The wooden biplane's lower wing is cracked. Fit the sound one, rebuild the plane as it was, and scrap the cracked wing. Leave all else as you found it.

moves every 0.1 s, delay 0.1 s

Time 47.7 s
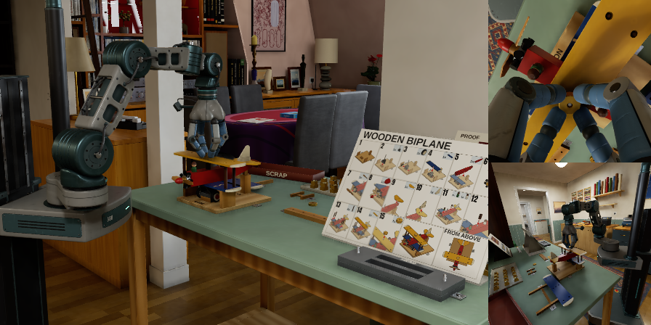C510 R473571670500600500581500559020t500481657i519500657m500520657r481500657e426502616

R500499500500446500500
R500499500500447500500
R500499500500447500500
R500499500500447500500e500502501
R499499500500446500500
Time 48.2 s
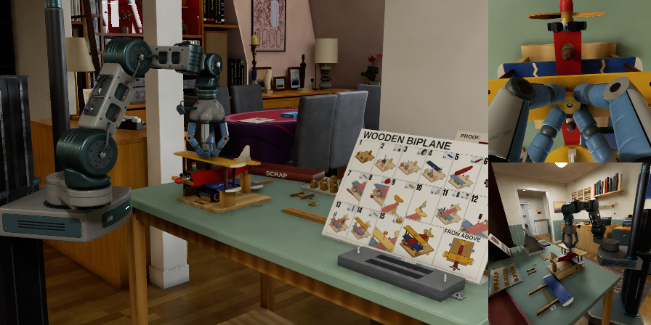C510 R473571670500600500497500600020t500481657i519500657m500520657r481500657e426500615

R499499500500446500500
R500499500500447500500
R500500500500447500500
R500500500500447499500
R500500500500447499500
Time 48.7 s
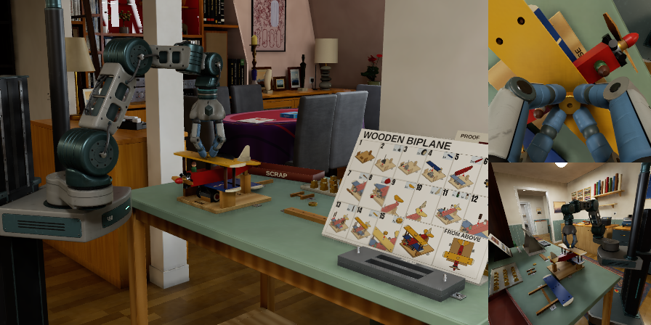C510 R473571670500600500416499554020t500481657i519500657m500520657r481500657e427500615

R500499500500447500500
R500499499500447500500
R500500500500446500500e499501500
R499500500500450500500
R499499500500468500500
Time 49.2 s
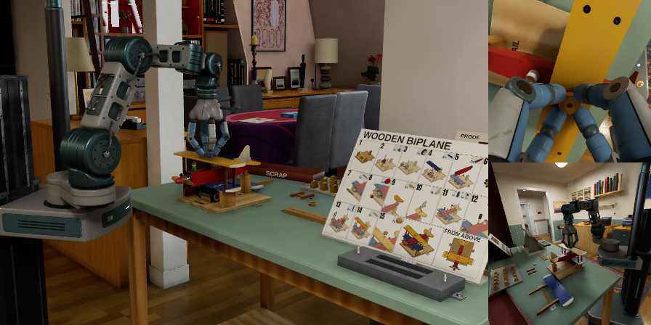C510 R473571670500600500408500461020t500481657i519500657m500520657r481500657e427499615

hold
R500498500
hold
R500498500
R500499500500500500500
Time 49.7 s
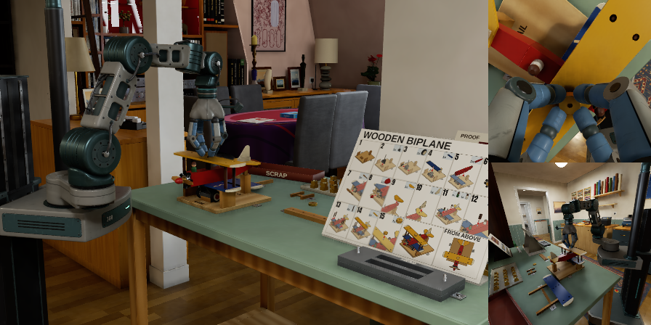C510 R472570670500600500417500444020t500481657i519500657m500520657r481500657e427499615

hold
hold
R500493500
R500484500
R502475499
R504470500
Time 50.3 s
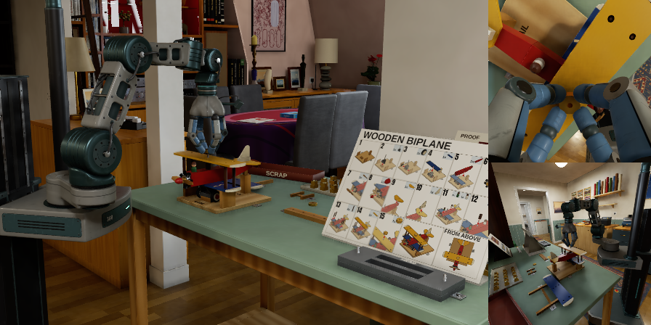C510 R472567670500600500417500444020t500481657i519500657m500520657r481500657e427498615

R507478500500503500500
R510492500500507500500
R517504499500512500500
R524510499500515500500
R529514499500518500500
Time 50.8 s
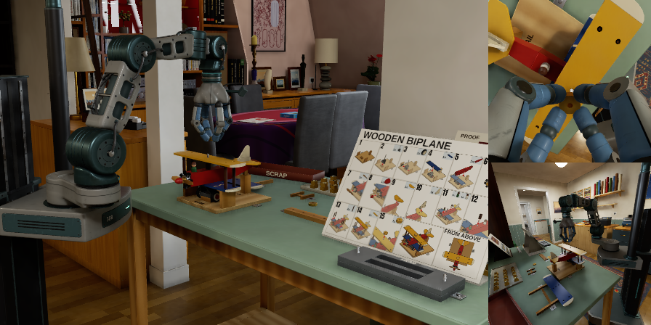C510 R477559670500600500412500453020t500481657i519500657m500520657r481500657e430498616

R532517498500519500500
R533519498500519500500e522515510
R533519499500519499500
R530518499500518499500
R527517499500516499500
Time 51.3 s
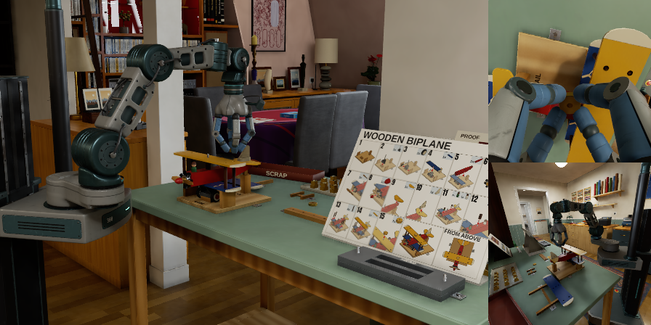C510 R494568670500600500401500485020t500481657i519500657m500520657r481500657e441505621

R528519498500517500500
R530521499500518500500
R531523499500519499500
R531524499500520499500
R532524499500519499500i488501495m499487494r512501494
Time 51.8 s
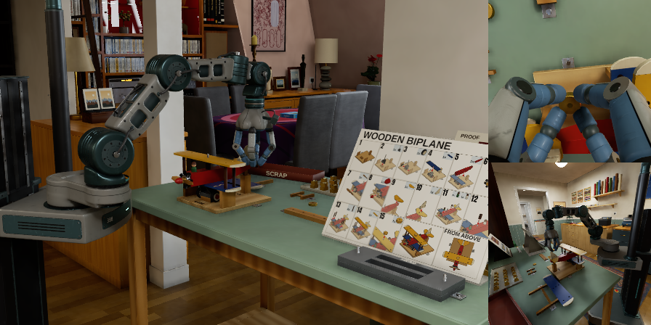C510 R508578669499600500401499513020t500481657i519500657m500520657r481500657e452511626

R532525498500519500500
R527523499500518499500
R522519499500516499500e515516505
R514515499500511499500e512514504
R510514499500506499500t500506497i490501495m499489495r510501495
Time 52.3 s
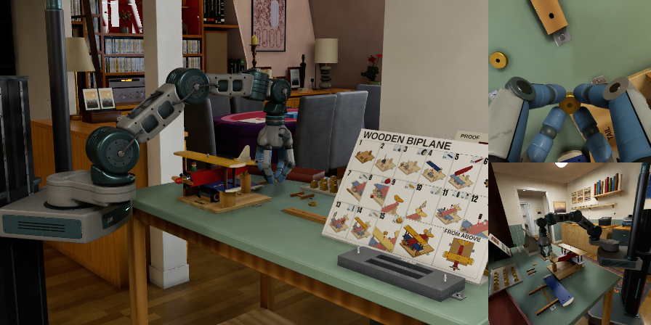C510 R524591669500600500412500548020t500481657i520500658m500520657r481500657e463520631

R507523500500503499500t500505498i491501496m499490496r509501496
R506532500i492501496m499491496r509501496
R503533500i491501496m499490496r509501496
R501525500t500506497i490501495m499489494r510501495
R499515500t500507497i488501494m499487494r512501494
